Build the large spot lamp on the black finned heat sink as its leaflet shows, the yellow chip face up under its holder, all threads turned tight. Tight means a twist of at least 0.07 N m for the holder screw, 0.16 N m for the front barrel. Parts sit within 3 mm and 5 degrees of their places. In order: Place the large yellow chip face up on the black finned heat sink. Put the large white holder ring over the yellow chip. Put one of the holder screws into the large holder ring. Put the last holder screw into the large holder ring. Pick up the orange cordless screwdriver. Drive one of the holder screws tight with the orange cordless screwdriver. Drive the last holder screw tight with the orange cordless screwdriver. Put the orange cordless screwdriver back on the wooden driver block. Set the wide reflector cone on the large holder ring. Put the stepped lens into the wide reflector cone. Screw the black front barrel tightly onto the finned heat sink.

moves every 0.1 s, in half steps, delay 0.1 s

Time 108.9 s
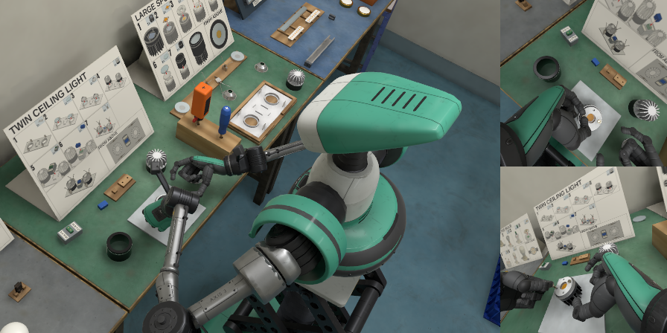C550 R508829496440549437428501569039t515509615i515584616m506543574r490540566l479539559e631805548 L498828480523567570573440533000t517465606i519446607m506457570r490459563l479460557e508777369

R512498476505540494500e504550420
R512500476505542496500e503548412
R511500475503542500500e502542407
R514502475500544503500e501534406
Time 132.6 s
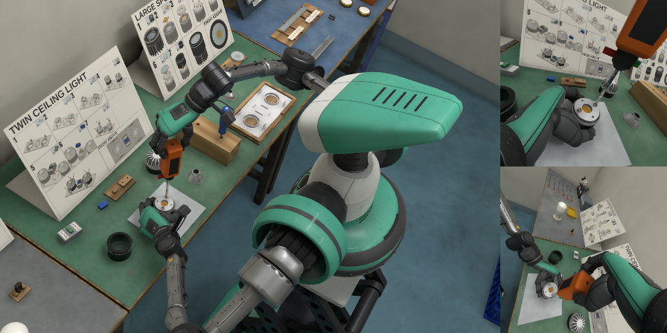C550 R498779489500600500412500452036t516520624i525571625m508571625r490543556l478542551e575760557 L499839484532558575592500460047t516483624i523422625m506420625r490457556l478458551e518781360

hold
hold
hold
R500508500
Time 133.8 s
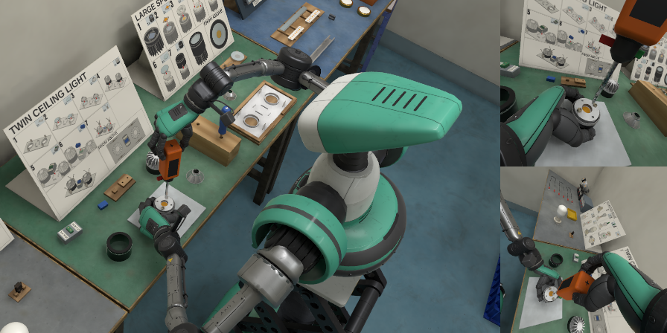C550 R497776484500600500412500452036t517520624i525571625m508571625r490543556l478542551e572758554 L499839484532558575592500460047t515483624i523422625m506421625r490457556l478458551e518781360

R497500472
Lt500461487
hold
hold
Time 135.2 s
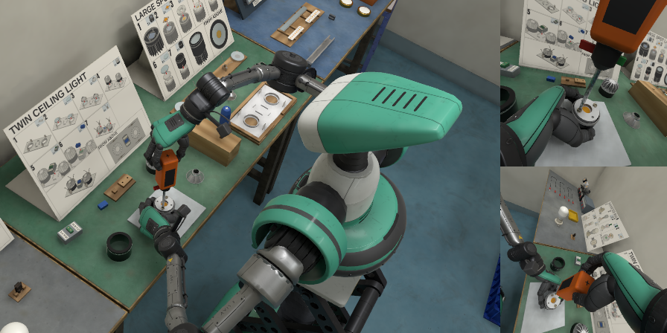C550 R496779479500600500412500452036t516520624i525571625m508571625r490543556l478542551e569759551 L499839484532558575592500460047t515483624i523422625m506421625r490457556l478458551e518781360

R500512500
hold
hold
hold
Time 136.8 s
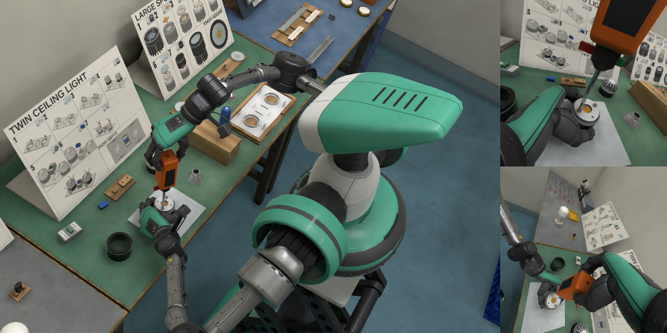C550 R496779479499600500412499452036t515521624i524571625m507571625r490543556l478542551e569759551 L499839484533558575592500460047t515483624i523422625m506420625r490457556l478458551e518781360

hold
hold
hold
hold
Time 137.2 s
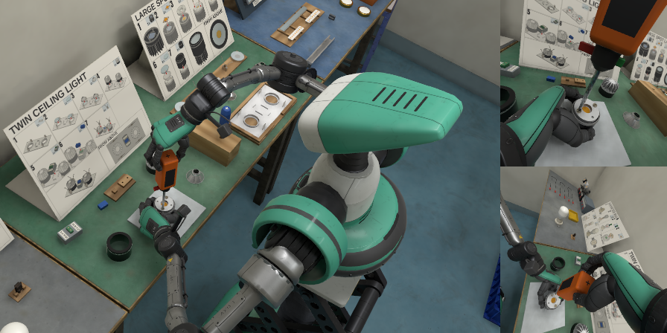C550 R496779479500600500412499452036t515521624i524571625m507571625r490543556l478542551e569759551 L499839484533558575592500460047t515483624i523422625m506420625r490457556l478458551e518781360

hold
hold
hold
hold
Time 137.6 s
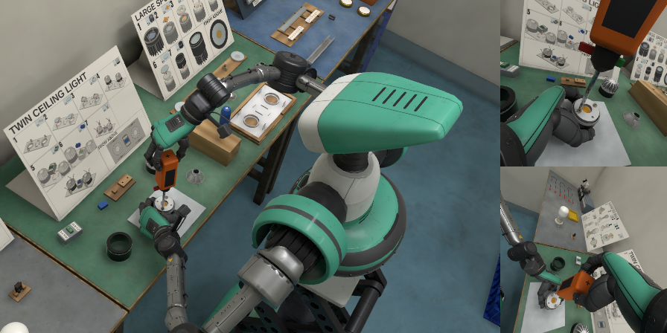C550 R496779479500600500412499452036t515521624i524571625m507571625r490543556l478542551e569759551 L499839484533558575592500460047t515483624i523422625m506420625r490457556l478458551e518781360

hold
hold
hold
hold
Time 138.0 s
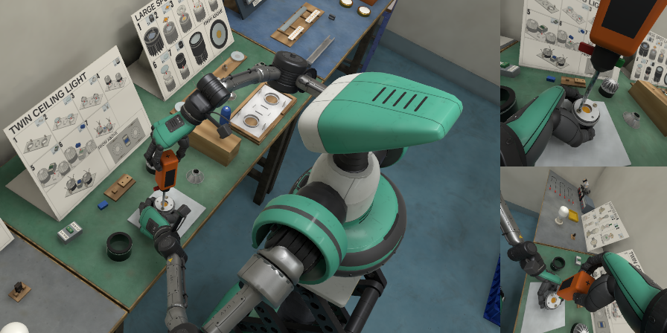C550 R496780479500600500412499452036t515521624i524571625m507571626r490543556l478542551e569759551 L499839484533558575592500460047t515483624i523422625m506420625r490457556l478458551e518781360

hold
hold
hold
Rt507541484m498479491
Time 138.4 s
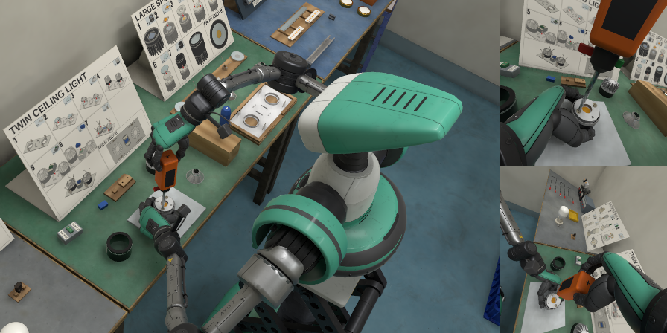C550 R496780479500600500412500452036t514521624i524571625m507572626r490543556l478542551e569760551 L499839484533558575592500460047t515483624i523422625m506420625r490457556l478458551e518781360

hold
hold
R498510501
hold
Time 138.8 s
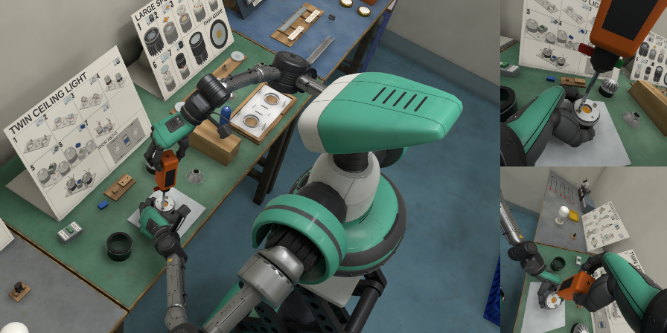C550 R496780479500600500412500452036t514521624i524571625m506571625r490543556l478542551e569760551 L499839484533558575592500460047t514483624i523422625m506420625r490457556l478458551e518781360

R498510501
Lt503461487m501520495
Rt512541484
hold
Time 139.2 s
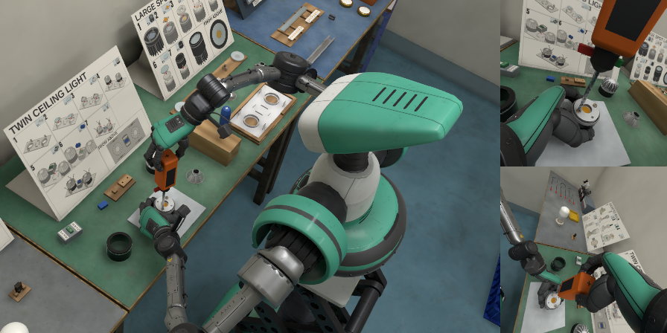C550 R496780479499600500413499451035t509521624i525569625m506572625r490543556l478542551e569760551 L499839484533558575591500460047t514483624i523422625m507420625r490457556l478458551e518780360

Rt515541484i497481494
R498508501502496499500
R498504501502484499500t516542484m499477492
R498500501500476500500
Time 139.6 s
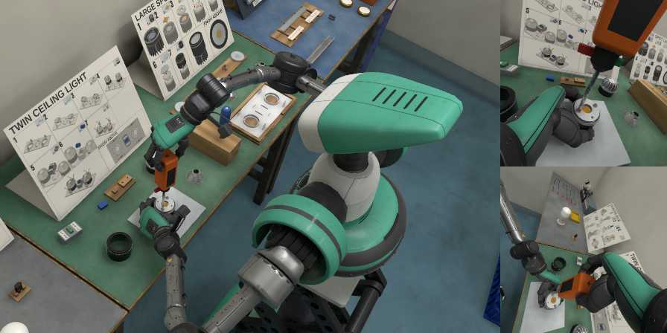C550 R496780479499600500415499448035t509520624i525569625m507572625r490543556l478542551e570760551 L499839484534558575591499459047t513483624i524422625m507421625r490457556l478458551e518780360

R497500502500472500500t518542483m498477491
R498502504500478500500 Lt506461487i497522495m499519495
R498502501500488497500
hold
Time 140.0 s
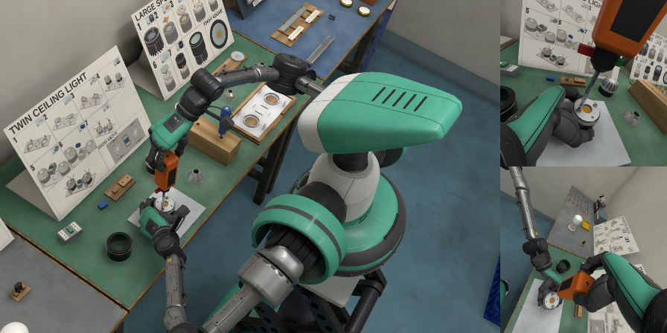C550 R496780479499600500426499433036t515520624i525570625m507571625r490543556l478542551e570761551 L499839484534558574591499459047t513483624i524422625m507421625r490457556l478458551e517780360

R497502500500502500500m498480492
hold
hold
R500502500500492500500
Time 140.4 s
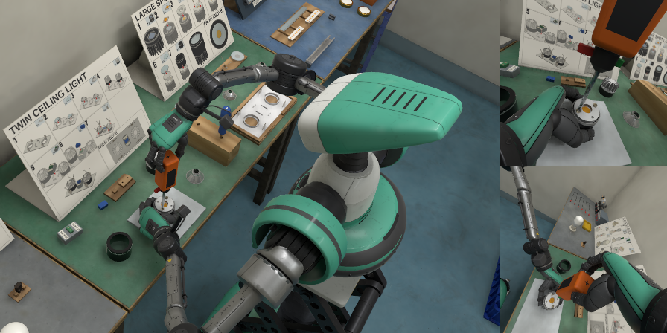C550 R496780479500600500426499433035t520520624i524571625m506570625r490543556l478542551e569761551 L499839484533558575591500459047t514483624i524422625m507421625r490457556l478458551e518780360

R500502500500480500500t505542483i497478493m499482493
R500502500500474500500
R498502501502476499500 Lt506460486
R498500501500486500500t503542484
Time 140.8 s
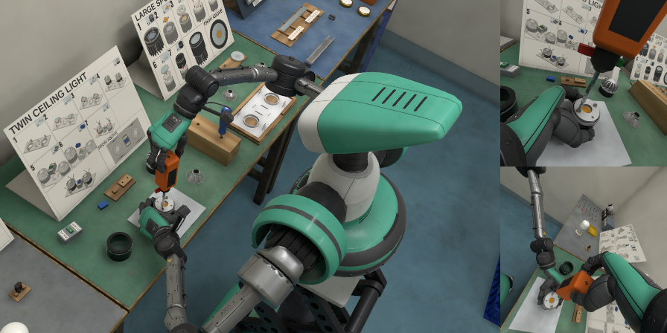C550 R496780479500600500436500423035t521520624i524571625m505569625r490543556l478542551e569762550 L499839484533558575592500460047t514483624i523422625m507421625r490457556l478458551e518781360

R499500498500494500500
Rt502542484
hold
hold
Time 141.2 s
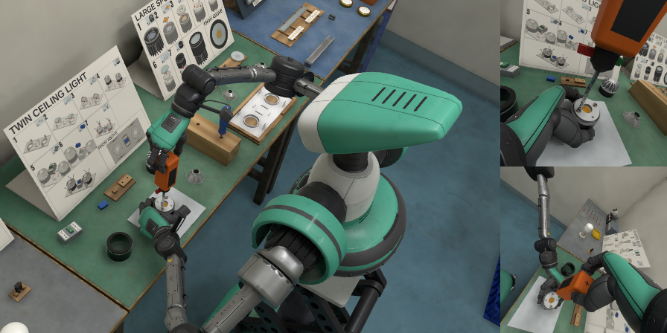C550 R496780479500600500440500420035t519520624i524571625m505570625r490543556l478542551e568762549 L499839484533558575592500460047t514483624i523422625m507421625r490457556l478458551e518781360

R498502501500494500500
R498502501500484500500 Lt507460487
R498502501500480500500e495496496
R500502500500480500500
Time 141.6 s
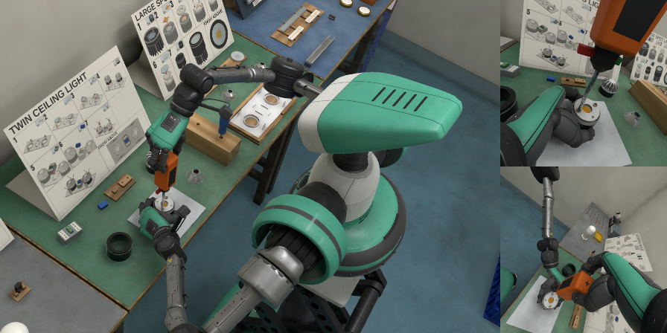C550 R496780479500600500446500416035t518520624i524571625m505570625r490543556l478542551e568762549 L499839484533558575592500460047t515483624i523422625m507421625r490457556l478458551e518781360

R500500500500488500500t503542484i498479493
hold
hold
hold
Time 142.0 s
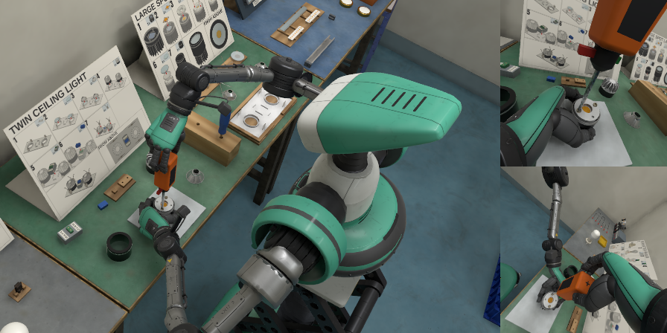C550 R496780479500600500453499412036t515520624i524570625m505571625r490543556l478542551e567762548 L499839484533558575592500460047t516484624i523422625m507421625r490457556l478458551e518781360

R500488500
R500476500
R500472500500504500500
R502474503500508500500
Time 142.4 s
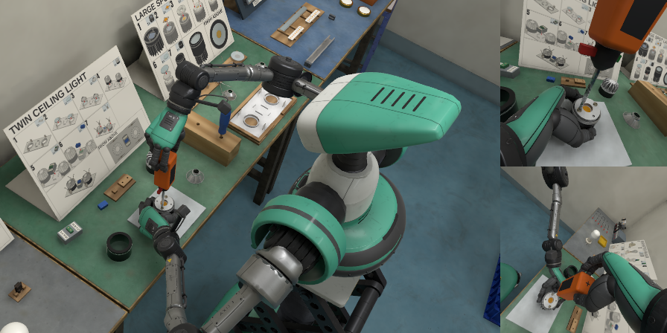C550 R495779479500600500453500412036t513520624i525570625m506571626r490543556l478542551e567761548 L498838484533557575592500460047t518484624i523422625m507421624r490457556l478458551e518781360

R505480514501526502500t509542484m500479492
R506494525502544499500
R505504531502554499500 Lt501460486m499518496
R503504532500554500500
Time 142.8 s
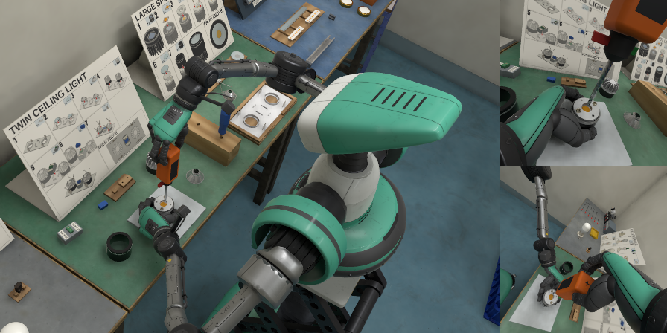C550 R496776482500600500435500424036t517520625i525570625m507570626r490543556l478542551e569759551 L498839484532558575592500460047t519484624i523423625m507421624r490457556l478458551e518781360

R504502529500552500500
R504502526500546500500
R503500515500528500500
Lt501460486
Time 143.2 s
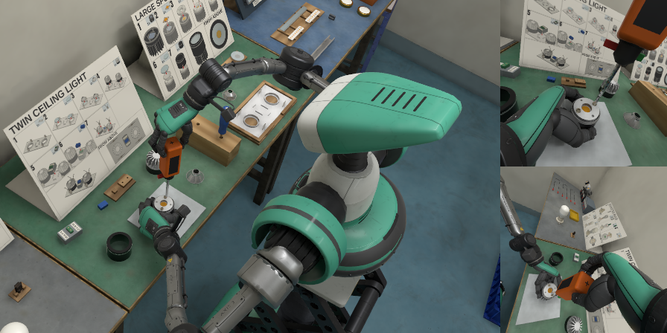C550 R497777488500600500413500451036t517519625i525570625m507570626r490543556l478542551e574759556 L499839484532558575592501460047t518484624i523423625m506421624r490457556l478458551e518781360

R500498500t503542483m499482492
R500498500502500499500
hold
Lt500460486
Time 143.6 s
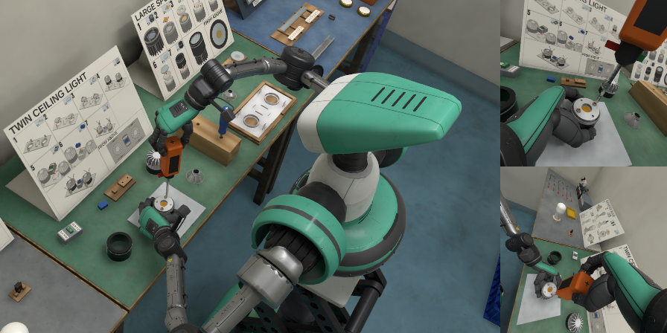C550 R497777489500600500412500452036t517520624i525570625m507570625r490543556l478542551e574759556 L499839484532558575592500460047t517484624i523423625m506421624r490457556l478458551e518781360

hold
hold
R498502501
R496508501
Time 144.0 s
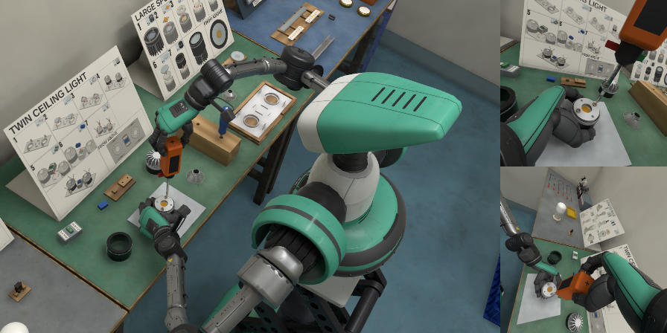C550 R497777489500600500412500452036t517520624i525570625m507570625r490543556l478542551e574758556 L499839484532558575592500460047t516484624i523423625m506421624r490457556l478458551e518781360

R496512501
R498510501
R500512500
R500514500
